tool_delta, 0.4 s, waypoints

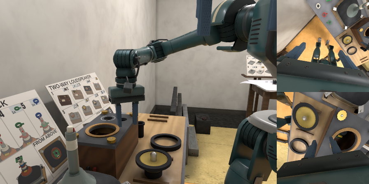R -40 249 622, 1 100 -1, -94 0 -34, 42. L 131 -27 285, 0 100 0, -38 0 93, 110. Base. Camera 417, 0 23 97, 100 1 0

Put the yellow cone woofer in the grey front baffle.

R565450520500500484500 B500500500
